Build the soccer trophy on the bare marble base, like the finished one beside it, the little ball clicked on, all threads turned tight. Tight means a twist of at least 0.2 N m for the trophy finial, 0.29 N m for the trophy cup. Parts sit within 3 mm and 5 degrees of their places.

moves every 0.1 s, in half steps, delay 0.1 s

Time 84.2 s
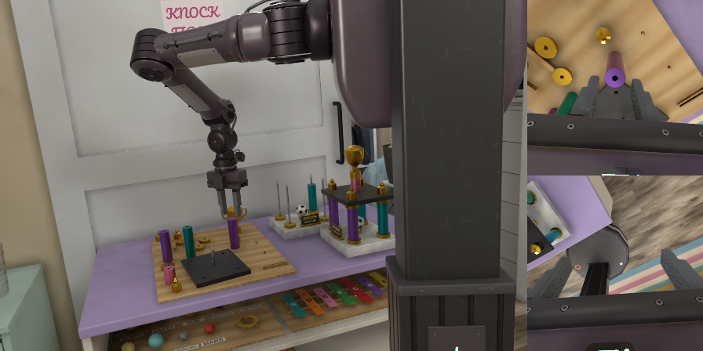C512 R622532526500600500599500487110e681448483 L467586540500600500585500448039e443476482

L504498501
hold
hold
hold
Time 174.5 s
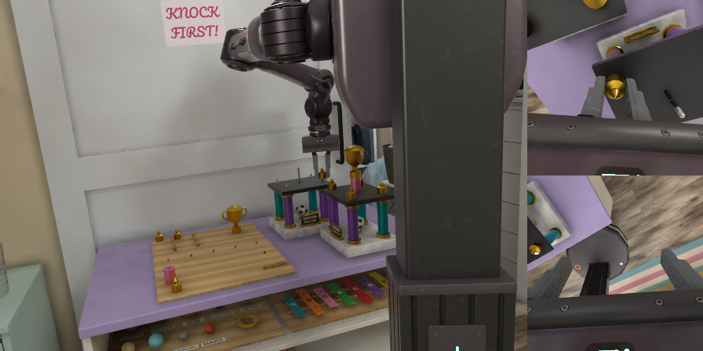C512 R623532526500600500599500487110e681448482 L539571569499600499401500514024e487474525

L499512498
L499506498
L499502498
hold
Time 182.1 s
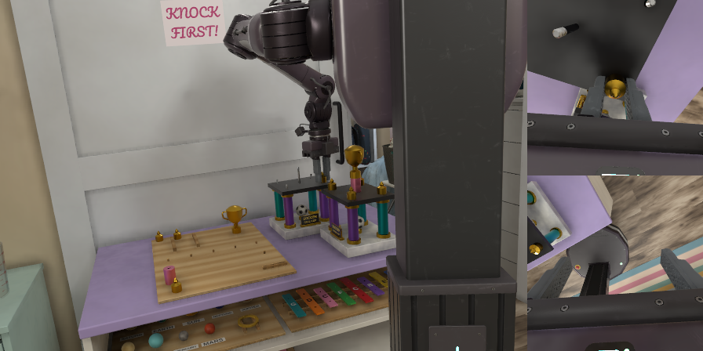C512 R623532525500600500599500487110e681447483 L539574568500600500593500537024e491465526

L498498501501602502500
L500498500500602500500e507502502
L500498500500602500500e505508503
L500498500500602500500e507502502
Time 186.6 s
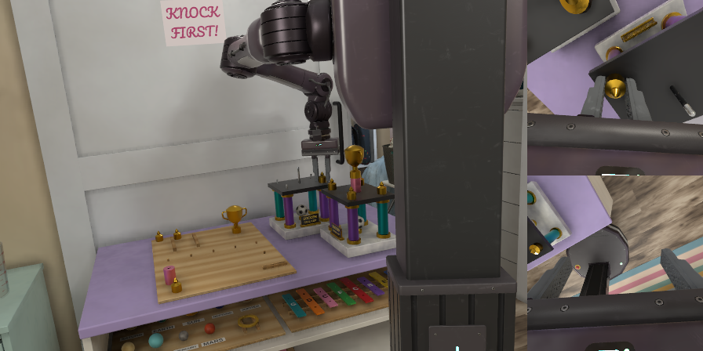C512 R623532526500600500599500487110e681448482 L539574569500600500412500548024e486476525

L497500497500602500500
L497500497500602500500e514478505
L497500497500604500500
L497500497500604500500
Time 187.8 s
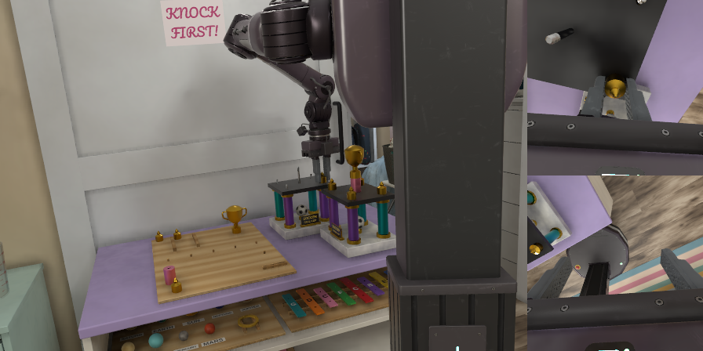C512 R623532526500600500599500487110e681448483 L539574568500600500596500528024e490465526

L498498501500602500500e507504502
L498498501500602500500e507502502
L498498501500602500500e507500502
L498498501500602500500e505506503
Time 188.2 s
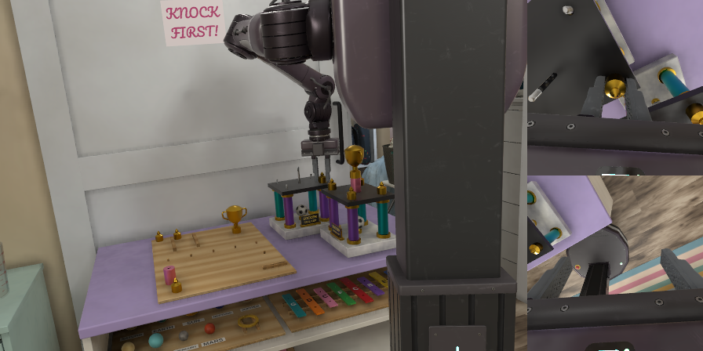C512 R623532525500600500599500487110e681448482 L539574568500600500588500452024e491465526

L498498501500602500510
L500498500500602500500e507502502
L500498500500596500500
L499498498500560500500
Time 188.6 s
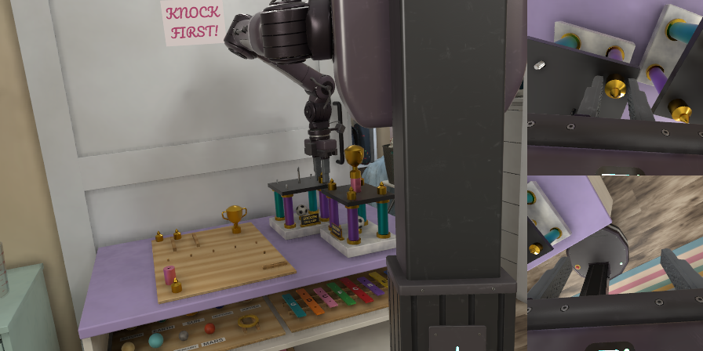C512 R623532526500600500599500487110e681448482 L538574569500600500530500405034e491465526

L499498496500512500500
L499498496500458500500
L499498498500418500500
L499500498502402499500
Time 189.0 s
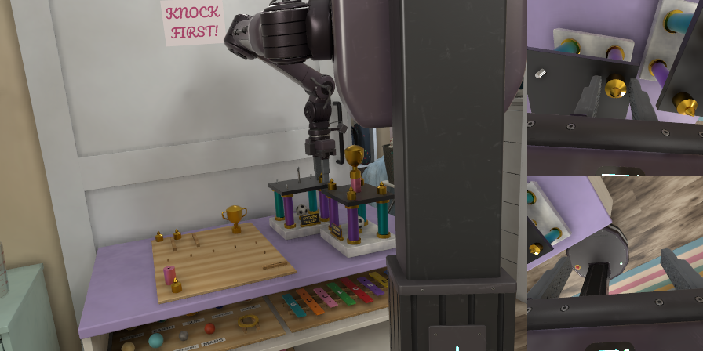C512 R623532525500600500599500487110e681448482 L539573569500600500552500414034e490467526

L499500498502398499500
L499498498500398500500
L499498498500398500500e501516502
L499500496500398500500
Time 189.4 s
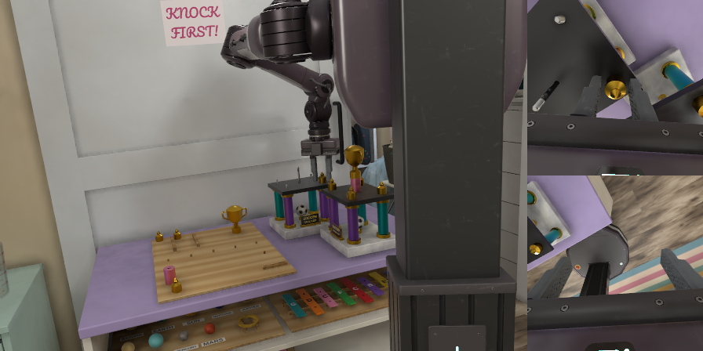C512 R623532526500600500599500487110e681447483 L539574569500600500597500476034e487472525

L499500498500398500500
L499500496500398500500
L499498498500398500500
L499498498500398500500e502520501
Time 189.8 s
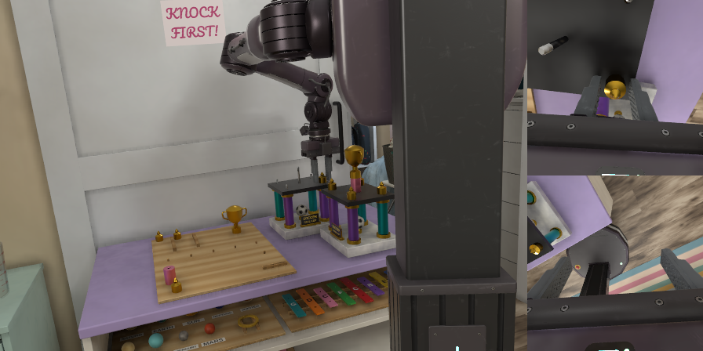C512 R623532526500600500599500487110e681447483 L539574569500600500585500552034e486477525

L499498498500398500500e505510503
L499496498500398500500e507500504
L499498496500400500500e507498504
L499500496501398502500e506500500
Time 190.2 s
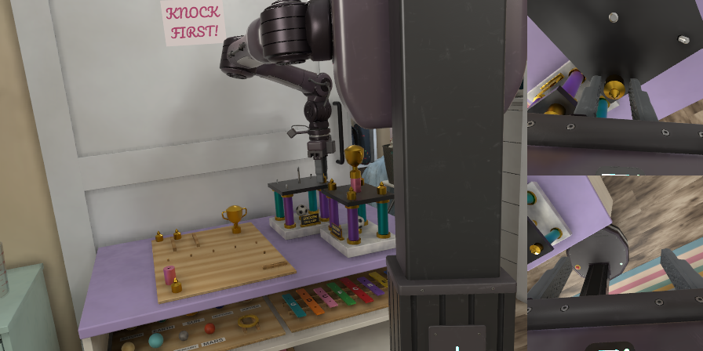C512 R623532526500600500599500487110e681448482 L538574569500600500524500597034e486477525

L499498498500398500500e507498502
L499498498500398500500
L499500498500398500500e507502502
L499500496500398500500e507500504
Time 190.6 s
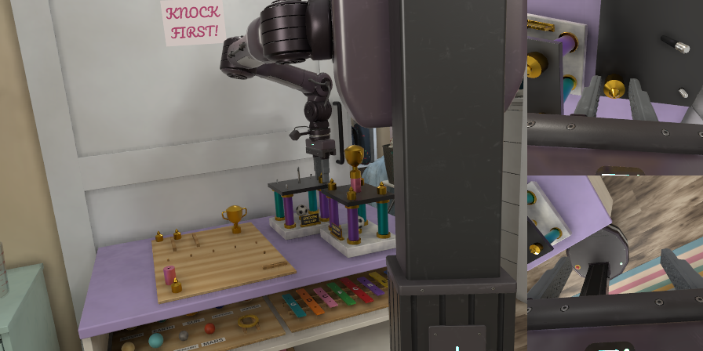C512 R623532526500600500599500487110e681448482 L538574569500600499448500585034e486478525

L499496498502398499479e505496503
L499498496500398500500
L499498498500406500500e510500506
L499500498500442500500
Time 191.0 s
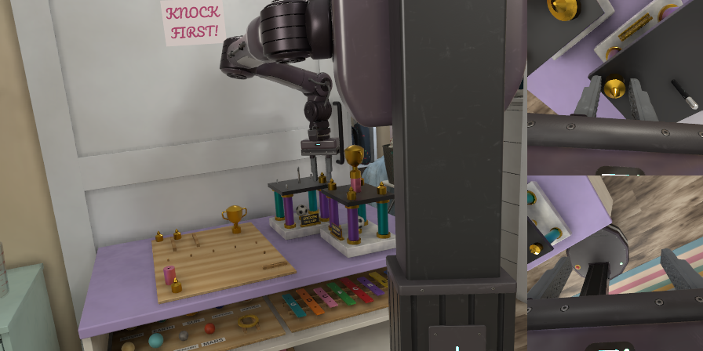C512 R623532525500600500599500487110e681448483 L539574569500600500403500526024e486477525

hold
hold
hold
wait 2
L498498499500544500500
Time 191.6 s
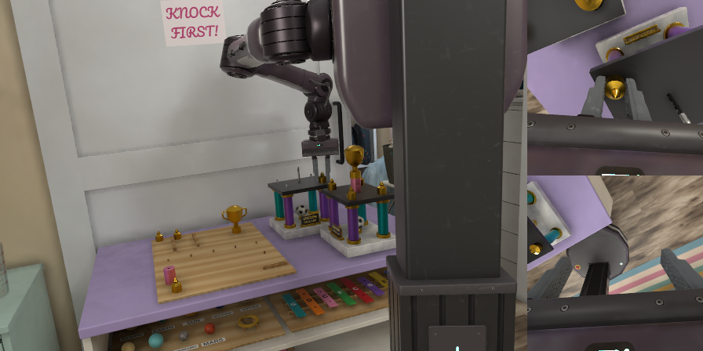C512 R623532526500600500599500487110e681448482 L539574569500600500401500517024e486477525

L498498499500588500500e512480505
L498498501500602500500
L498498501500602500500
L499498498500602500500e512478505
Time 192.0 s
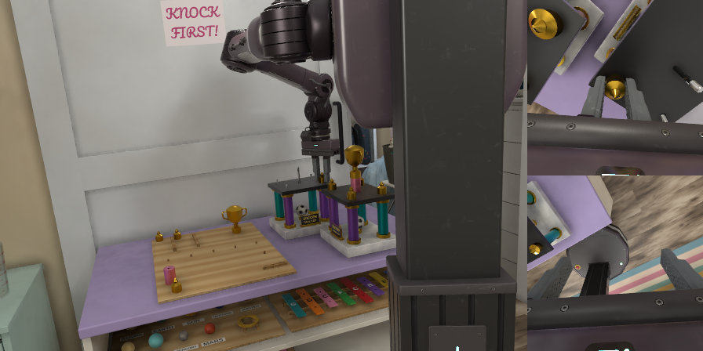C512 R623532525500600500599500487110e681448482 L539574569500600500437500578024e487473525

L499498498500602500500
L499498498500602500500
L499498498500602500500e518472503
L499498498500602500500
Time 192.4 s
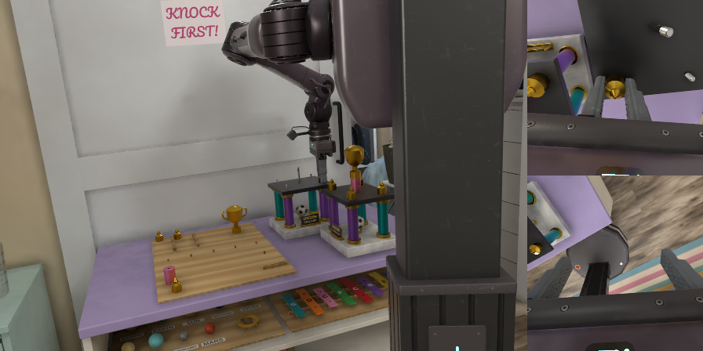C512 R623532526500600500599500487110e681448482 L539574569500600500511500599024e490467526

L499498498500602500500e511494503
L499498498500602500500
L499498498500602500500e507500502
L499498498500602500500e502506501
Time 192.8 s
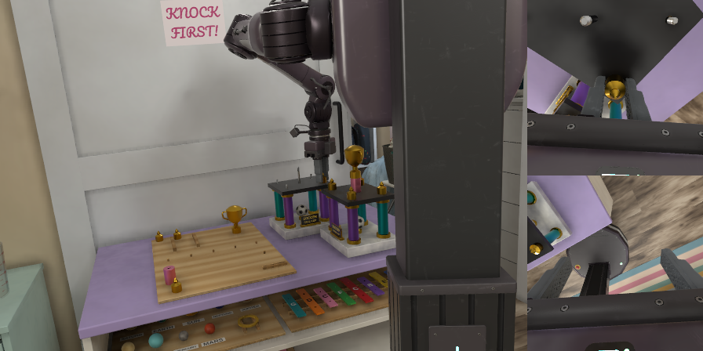C512 R623532526500600500599500487110e681448483 L539574569500600500578500563024e491465526

L499498498500602500500
L499498498500602500500e507504502
L498498499500602500500e502508501
L498498499500602500500e507502502
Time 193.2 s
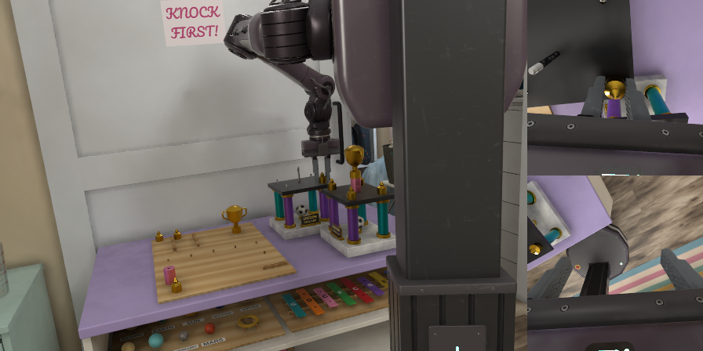C512 R623532526500600500599500487110e681448482 L539574569500600500599500489024e490466526

L498498499500602500500e502504501
L498498499500602500500
L498496499500602500510e507504502
L498496499500602500500e502506501
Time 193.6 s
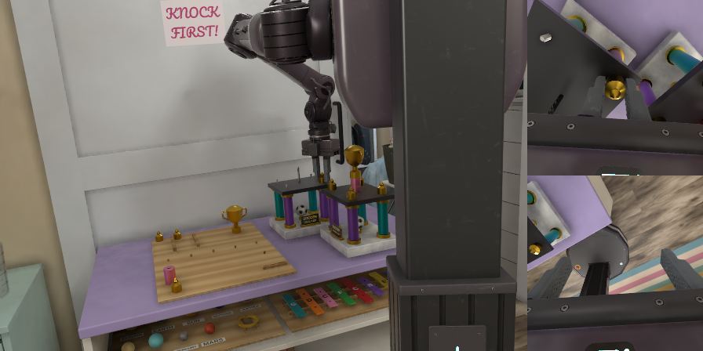C512 R623532525500600500599500487110e681448482 L539574569500600500562500422024e490465526

L498496499500594500500e502506501
L497498497500558500500
L499500496500512500500
L499498498500460500500
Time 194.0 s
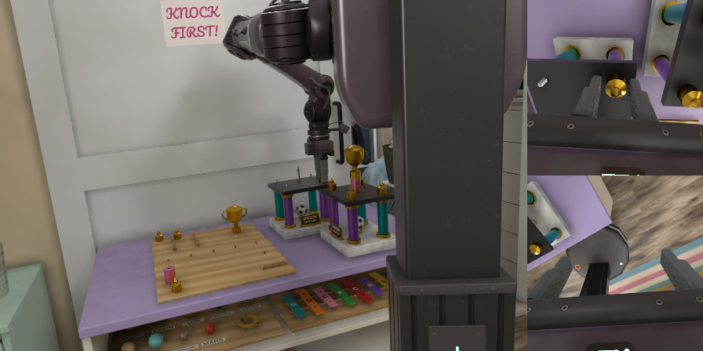C512 R623532526500600500599500487110e681448482 L538574569500600500524500403034e490466526

L499498498500418500500
L499500496500400500500
L499500496500398500500
L499498498500398500500e502514501
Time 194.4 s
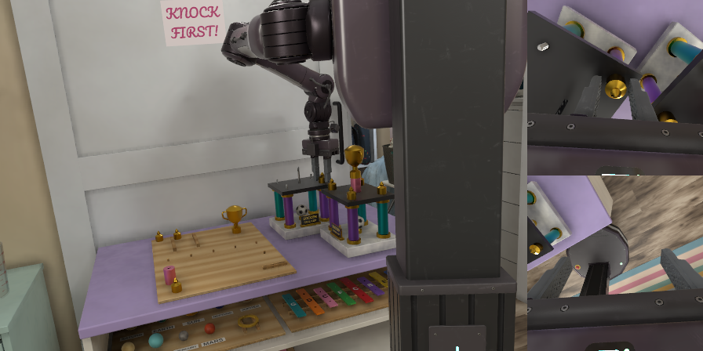C512 R623532526500600500599500487110e681448482 L539574569500600500581500441034e488471525

L499498498500398500500
L501498498500398500500
L499500496500398500500
L499500498500398500500
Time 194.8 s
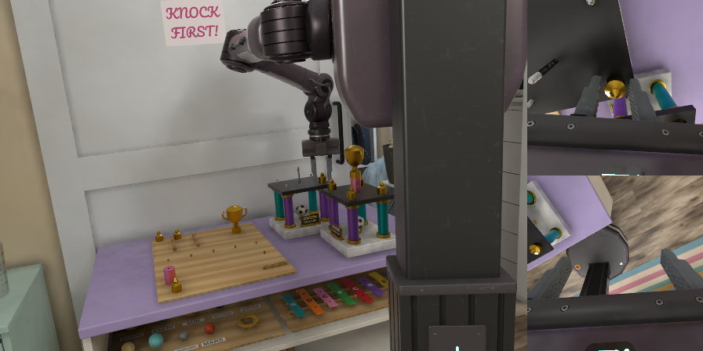C512 R623532525500600500599500487110e681448482 L539574569500600500599500516034e486475525

L498498499500398500500
L497498497500398500500e502510501
L499498496500398500500e507498504
L501498498501398502500e509498502
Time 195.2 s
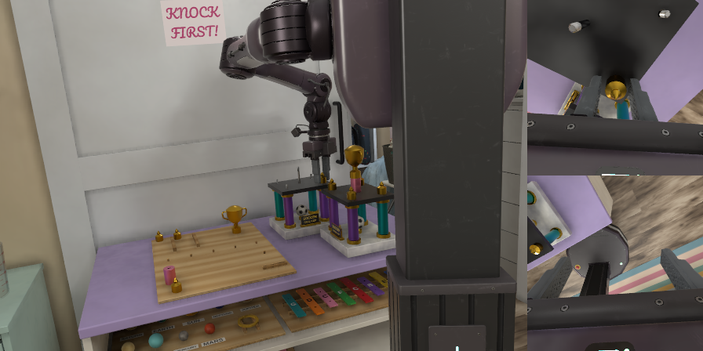C512 R623532526500600500599500487110e681448482 L538574569500600500559500581034e485477525

L501498498500400500500e507502502
L499498498500398500500e507498502
L498498499500398500500
L499500498500398500500e507502502
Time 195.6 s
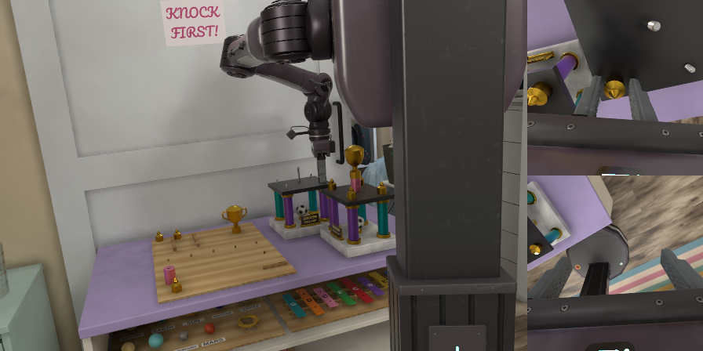C512 R623532525500600500599500487110e681448482 L539574569500600500485500599034e486478525

L499500496500398500500e507496502
L501498498502398499500e507496504
L499498496500398500479
L499498498500398500500e507502502
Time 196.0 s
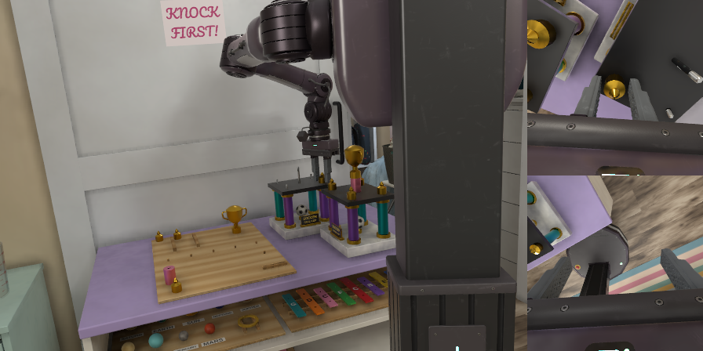C512 R623532525500600500599500487110e681447483 L539574569500600500419500559034e485478525

L498500499500406500500
L499498498500442500500
L499498496500480500500
hold
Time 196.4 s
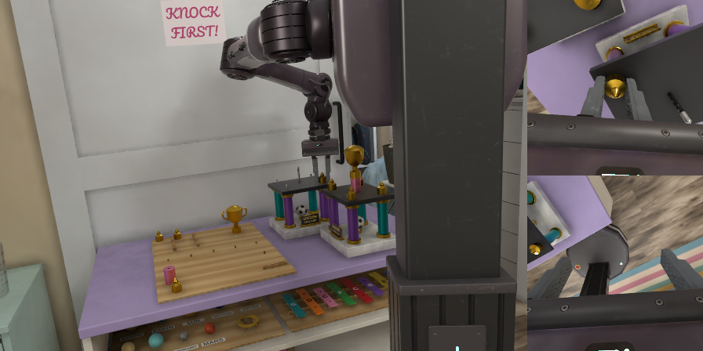C512 R623532526500600500599500487110e681447483 L539574569500600500401500517024e485479524

hold
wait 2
L497498497500544500500e510486506
L497498497500588500500
L497498497500602500500
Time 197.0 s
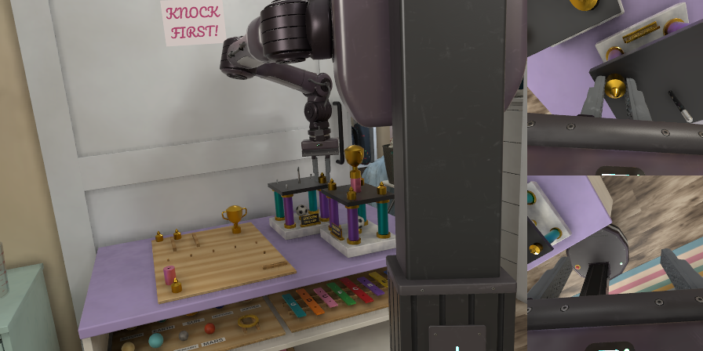C512 R623532526500600500599500487110e681448482 L539574569500600500408500539024e486476525

L498498499500602500500
L498498499500602500500e516476506
L498498499500604500500
L498498499500604500500
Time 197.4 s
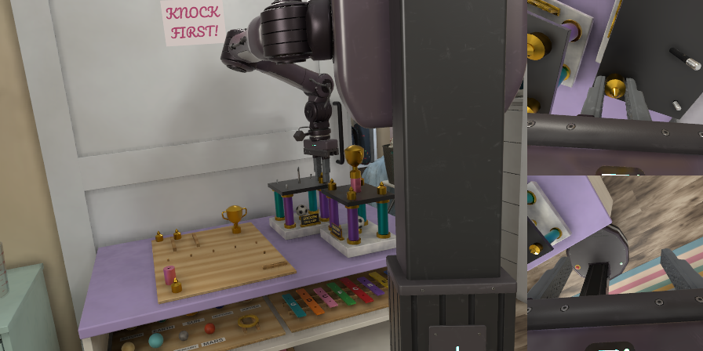C512 R623532525500600500599500487110e681448482 L539574569500600500462500593024e488471525

L498498499500602500500
L498498499500602500500e518472503
L498498499500602500500
L498498499500602500500e511492503
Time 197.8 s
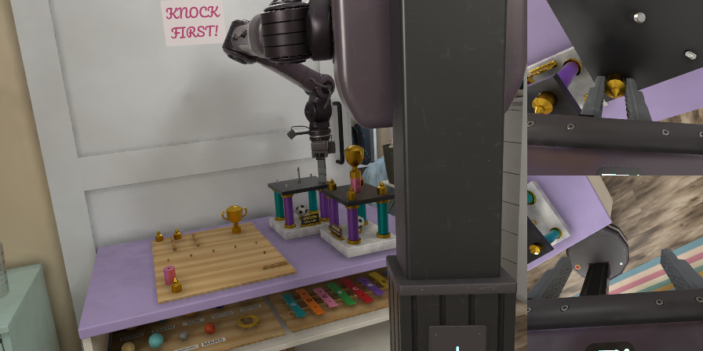C512 R623532525500600500599500487110e681448482 L539574569500600500539500592024e490466526

L498498499500602500500
L498498499500602500500e507500502
L498498499500602500500e502506501
L498498499500602500500e507502502
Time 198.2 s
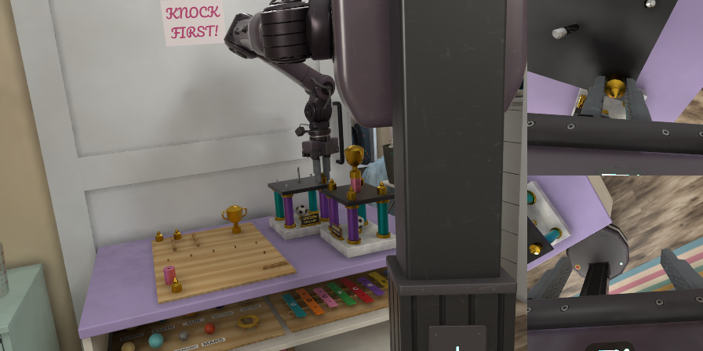C512 R623532526500600500599500487110e681448482 L539574568500600500593500537024e490466526

L498498499500602500500e507502502
L498498501500602500500e507502502
L498498501500602500500e507502502
L498498501500602500500e502504501
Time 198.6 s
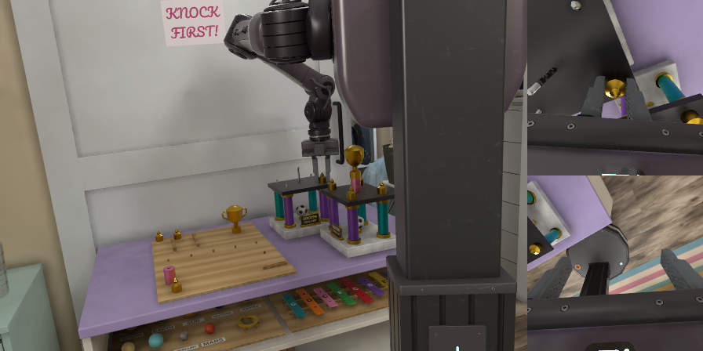C512 R623532525500600500599500487110e681448482 L539574568500600500592500461024e491465526

L498498501500602500510
L498498501500602500500e507500502
L499498498500596500500
L499496498500558500500
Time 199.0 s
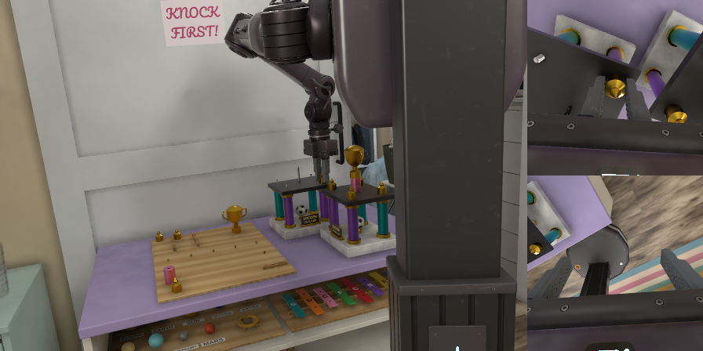C512 R623532525500600500599500487110e681448483 L539574569500600500538500408024e491465526

L499496498500512500500
L499498498500460500500
L499500496500418500500
L499500496500400500500
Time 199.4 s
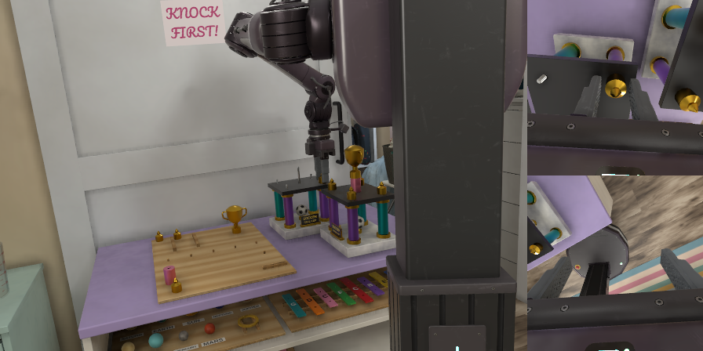C512 R623532526500600500599500487110e681448483 L539574569500600500543500410034e490466526

L499500498500398500500
L498498499502398499500
L499498498502398499500e494520500
L499498496500398500500
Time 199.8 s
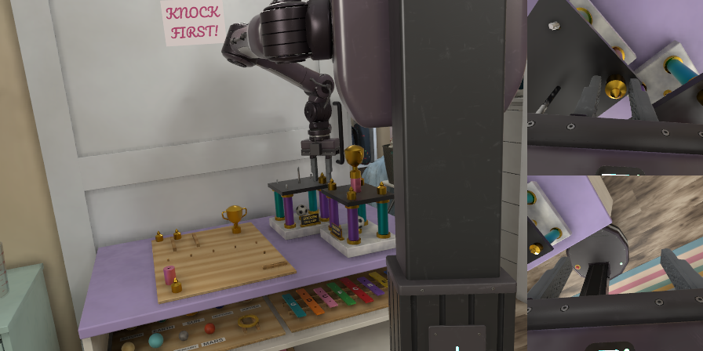C512 R623532526500600500599500487110e681448482 L538574569500600500594500467034e487472525

L499498498500398500500
L499500498500398500500
L499500498500400500500e502516499
L499498498500400500500
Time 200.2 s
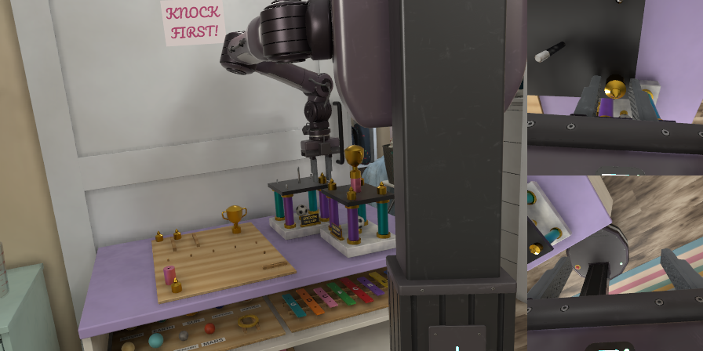C512 R623532526500600500599500487110e681448482 L539574569500600500590500544034e486476525

L499496498500398500500e502512499
L499500496500398500500e507506504
L499500496500398500500e507502504
L499498498500398500500e507498502
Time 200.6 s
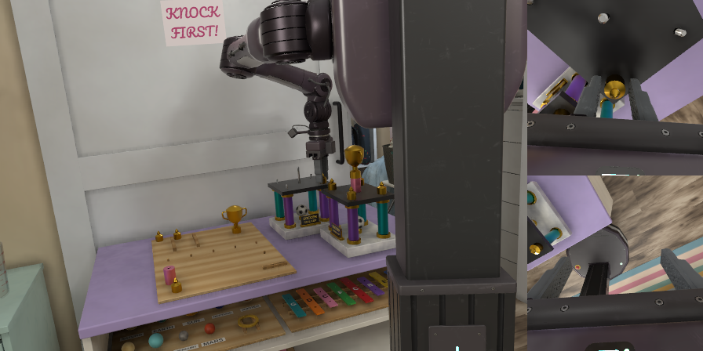C512 R623532526500600500599500487110e681448482 L538574569500600500533500594034e486478525

L499498498500398500500e507498502
L501498498500398500500e507502502
L501498496500398500500e507504504
L499498498500398500500e504506501
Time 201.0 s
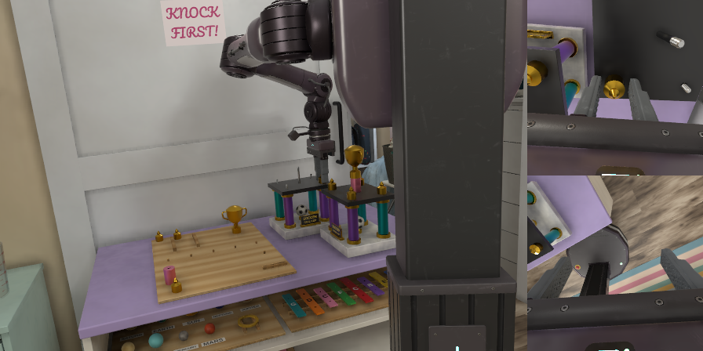C512 R623532526500600500599500487110e681448482 L539574569500600500456500590034e486477525

L498498499500398500479e507502504
L499500496500398500500e507502504
L501498498502406499500e507494504
L499498498500442500500
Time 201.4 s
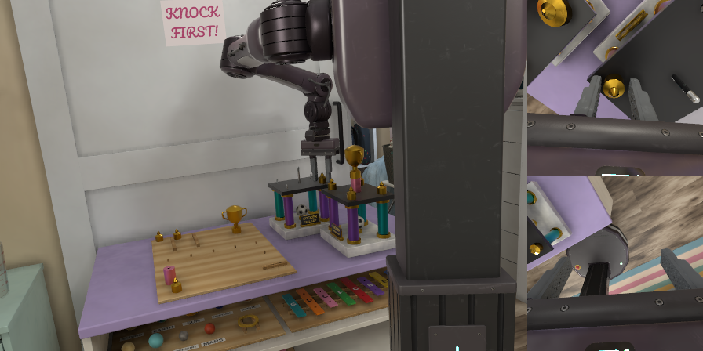C512 R623532526500600500599500487110e681448482 L539574569500600500406500534034e486477525

L499498498500480500500
hold
hold
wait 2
L498498499500544500500
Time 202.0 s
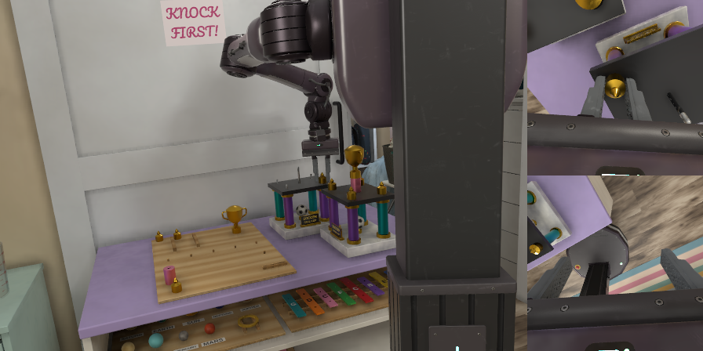C512 R623532526500600500599500487110e681448482 L539574569500600500401500517024e486477525

L498498499500586500500
L498498499500600500500e512476507
L498498499500602500500
L498498499500602500500
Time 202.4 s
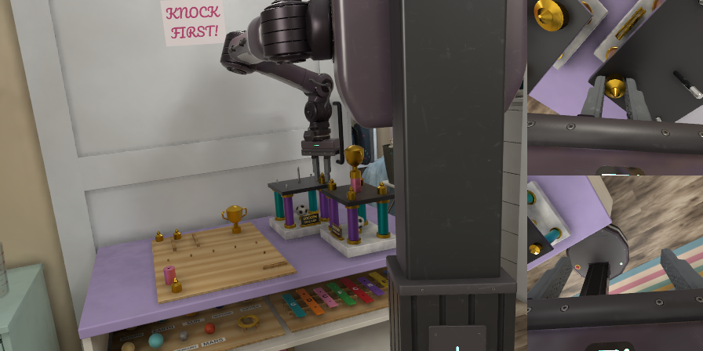C512 R623532525500600500599500487110e681448482 L539574569500600500430500571024e487473525

L498498499500602500500
L498498499500602500500e516474504
L498498499500602500500
L498498499500602500500
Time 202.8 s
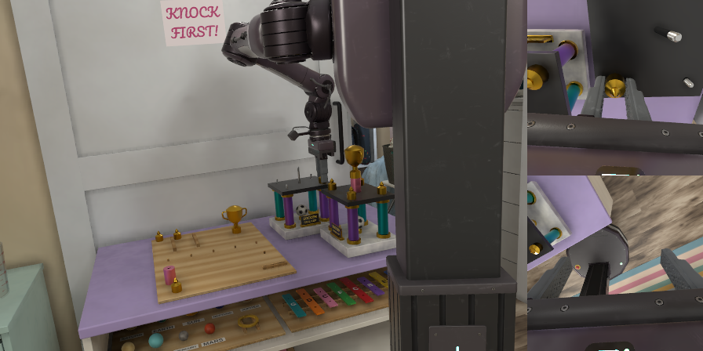C512 R623532525500600500599500487110e681448482 L539574569500600500501500600024e490467526

L498498499500602500500e509490502
L498498499500602500500
L498498499500602500500e507500502
L498498499500602500500e505508503
